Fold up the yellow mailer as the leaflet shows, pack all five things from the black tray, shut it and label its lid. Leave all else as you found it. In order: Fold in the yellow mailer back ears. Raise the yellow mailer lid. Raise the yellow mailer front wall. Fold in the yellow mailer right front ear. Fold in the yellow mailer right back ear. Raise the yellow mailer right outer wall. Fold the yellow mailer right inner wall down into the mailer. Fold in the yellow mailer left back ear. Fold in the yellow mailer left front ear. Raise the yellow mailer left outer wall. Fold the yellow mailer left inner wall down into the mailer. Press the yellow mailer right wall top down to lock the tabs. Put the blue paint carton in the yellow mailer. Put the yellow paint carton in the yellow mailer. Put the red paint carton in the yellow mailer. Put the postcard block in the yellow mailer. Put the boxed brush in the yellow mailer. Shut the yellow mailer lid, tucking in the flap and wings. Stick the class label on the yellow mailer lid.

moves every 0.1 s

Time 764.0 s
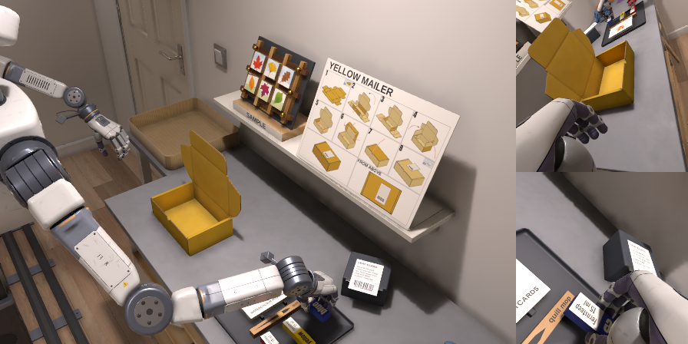C536 R532755458500600499569500572023t516527625i521566625m504564625r487563621l472561609e441704412 L373730595509600497409509541050t515486624i521421626m504421625r488420622l473418609e276647607

R465473528500481500500
R463475530501480501500
R462478530501480501500
R462485529500479501500
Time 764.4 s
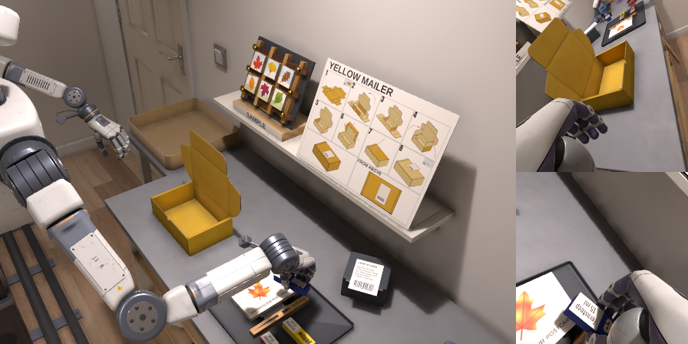C536 R517745470500600500547500588023t516527625i521566625m504564625r487563621l472561609e438704407 L373730595508600497409509541050t515486624i521421626m504421625r488420622l473418609e276647607

R462492530500479500500
R462497530500479501500
R462499530501480501500
R463499530501480501500t499512497m501496499r500499500e497506508
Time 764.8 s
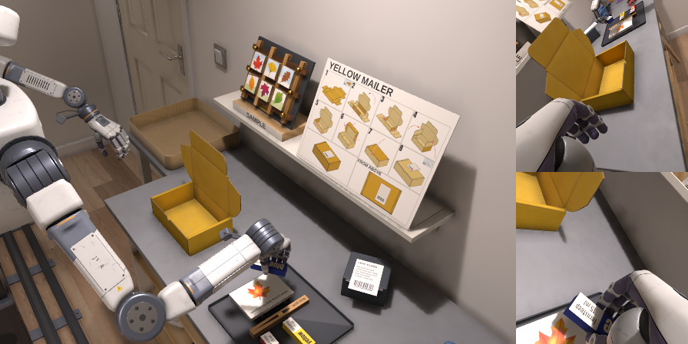C536 R502744482500600500521500598023t516527625i521566625m504564625r487563621l472561609e437705407 L373730595508600497409509541050t515486624i521421626m504421625r488420622l473418609e276647607

R462499530500480500500e498506510
R463499529500480500500e500505511
R463499529500479500500
R463499529500479501500
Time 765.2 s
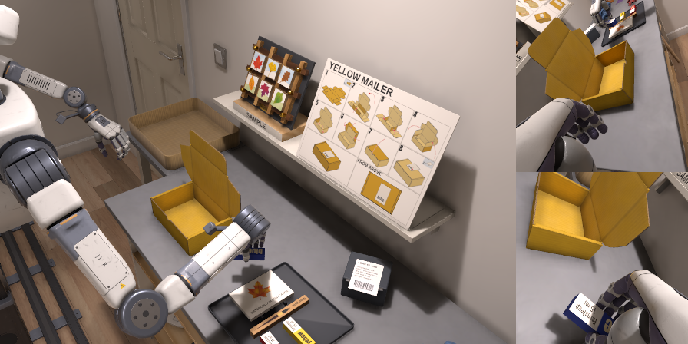C536 R488744493501600499492501600023t516527625i521566625m504565625r487563622l472561609e437707411 L373730595508600497409509541050t515486624i521421626m504421625r488420622l473418609e276646607

R463498530500480501500
R462499530500480501500
R463499529501480500500
R463499529501480500500
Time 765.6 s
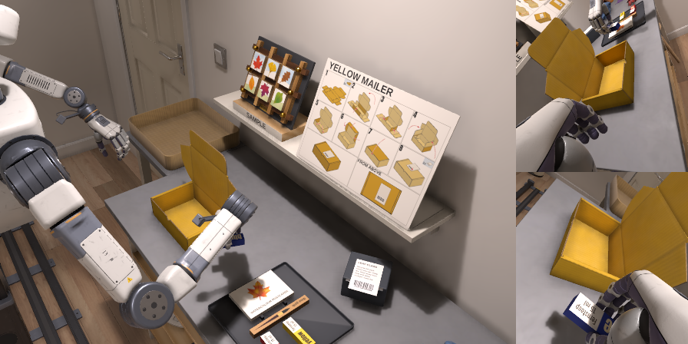C536 R473743505500600500465500594023t516527625i521566625m504565625r487563622l472561609e438709417 L373730595508600497409509541050t515486624i521421626m504421625r488420622l473418609e276646607

R463499530500480500500
R463498531500481500500
R464499533500483500500
R465499538500489501500
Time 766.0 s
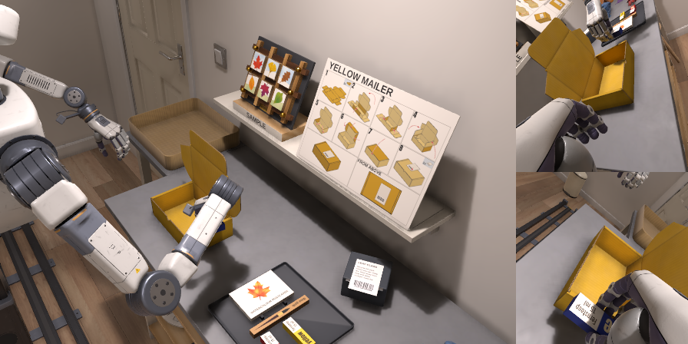C536 R458743518501600500443501582023t516527625i521566625m504565625r487563622l472561609e440711427 L373730595508600497409509541050t515486624i521421626m504421625r488420622l473418609e276646607

R467500544500494501500e496511539
R468500548
R469501549
R469500550
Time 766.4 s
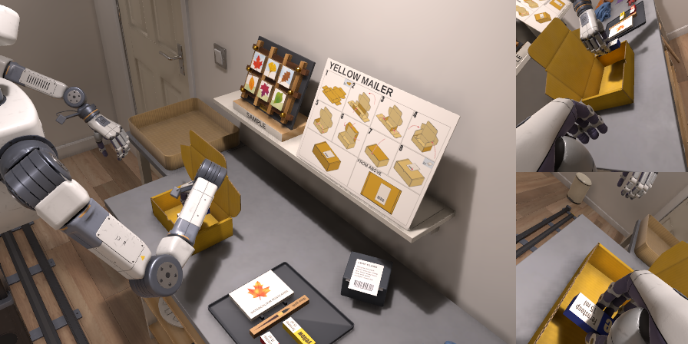C536 R446743537500600499441501581023t516527625i521566625m504565625r487563622l472561609e438714443 L373730595508600497409509541050t515486624i521421626m504421625r488420622l473418609e276646607

R470501550
R471503549
R474508546e493498537
R481520536e497497525
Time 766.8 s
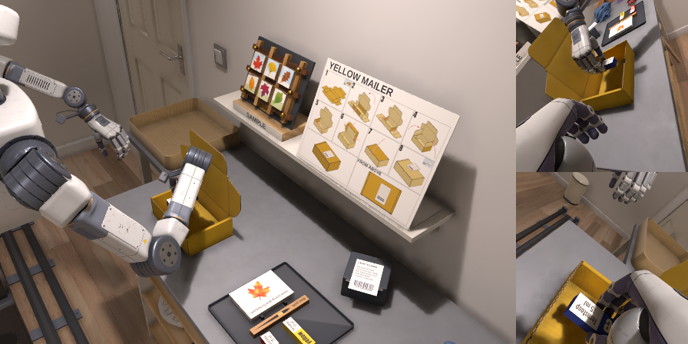C536 R435745556500600499441500581023t516527625i521566625m504565625r487563622l472561609e435715460 L373730595508600497409509541050t515486624i521421626m504421625r488420622l473418609e276646607

R490532525e495499516
R497540512
R500541504
R500537499
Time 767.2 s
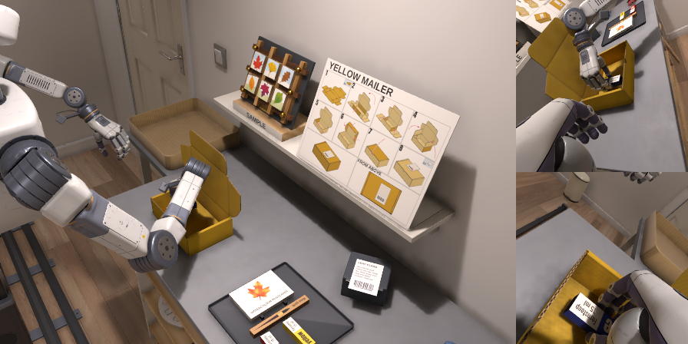C536 R433761560500600499441500581023t516527625i521566625m504565625r487563622l472561609e433715464 L373730595508600497409509541050t515486624i521421626m504421625r488420622l473418609e276646607

R500529499
R500517500
hold
R500500500
hold
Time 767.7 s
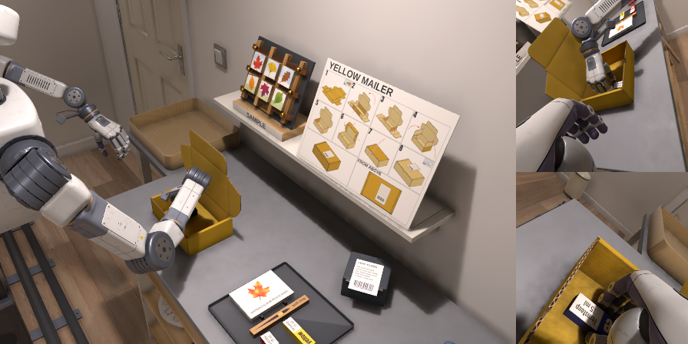C536 R433766560500600500441500581023t516527625i521566625m504565625r487563622l472561609e431717464 L373730595508600497409509541050t515486624i521421626m504421625r488420622l473418609e276646607

hold
hold
hold
R501499500
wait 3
Rt499509498i500495499m500496499
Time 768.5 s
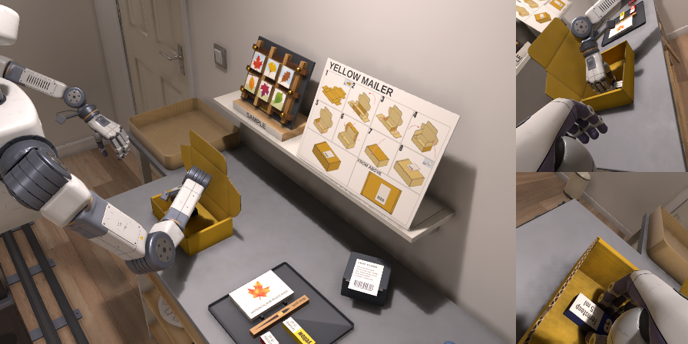C536 R434766560500600500441500581023t516527625i521566625m504565625r487563622l472561609e431717464 L373730595508600497409509541050t515486624i521421626m504421625r488420622l473418609e276646607

Rt500503500i500498500m500499500r500499500
Rt500499500i500501500m500501500r500501500l500501500
Rt500497500i500503500m500503500r500504500l500504500
Rt500496500i500505500m500505500r500505500l500506500
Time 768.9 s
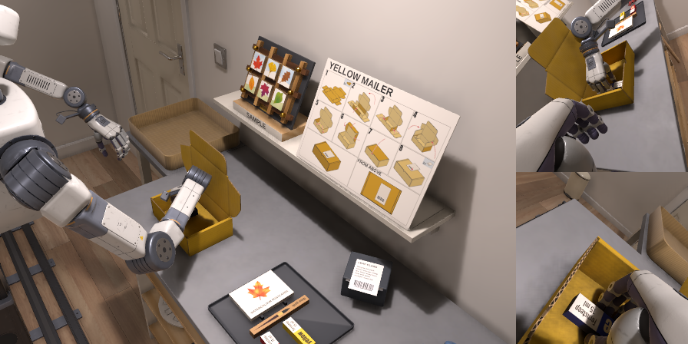C536 R434766560500600500441500581028t516524625i521568626m504567626r487566622l472564609e431717464 L373730595508600497409509541050t515486624i521421626m504421625r488420622l473418609e276646607

Rt500489499i500512500m500512500r500510500l500516500
Rt500492500i500509500r500511500l499515500
Rl501511500
Rt499499500
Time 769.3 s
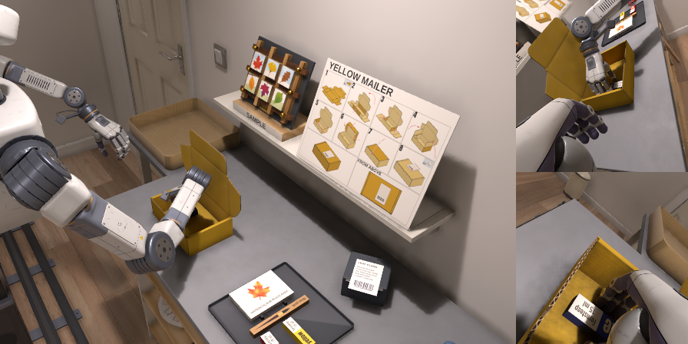C536 R434766560500600500441500581047t515516625i521578626m504578626r487577622l472579609e431717464 L373730595509600497409509541050t515486624i521421626m504421625r488420622l473418609e276646607

hold
R500497500
R499485500m500499500
R499470499
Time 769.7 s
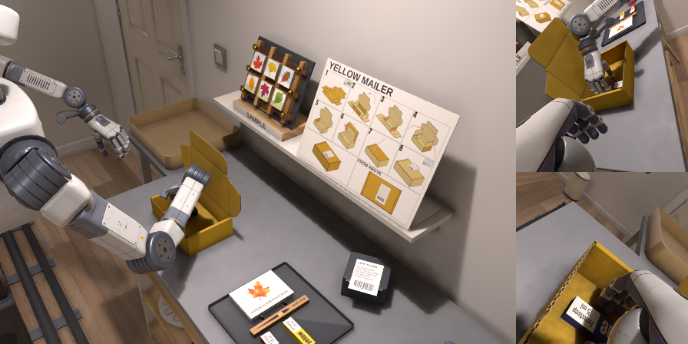C536 R433763560500600500441500581047t515516625i521578626m504578626r487578622l473580610e431716464 L373730595508600497409509541050t515486624i521421626m504421625r488420622l473418609e276646607

R499458497
R500455491
R506462480
R514474468
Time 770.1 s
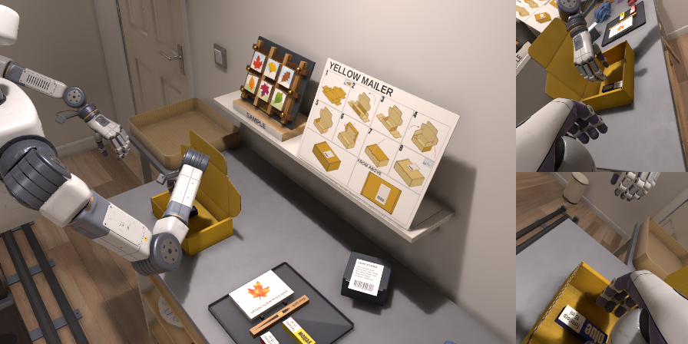C536 R435747555500600500441500581047t515516625i521578626m504577626r487578622l473580610e436714461 L373730595509600497409509541050t515486624i521421626m504421625r488420622l473418609e276646607

R523487458
R528493452
R530496449
R530496449
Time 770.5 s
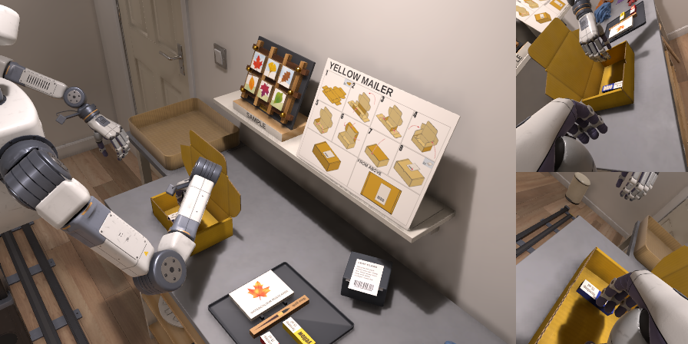C536 R445744536500600500441500581047t515516625i521578626m504577626r487578622l473580610e440713445 L373730595509600497409509541050t515486624i521421626m504421625r488420622l473418609e276646607

R529497449
R530497450500501500500
R530500455499508500500
R531502460499515500500e495494462
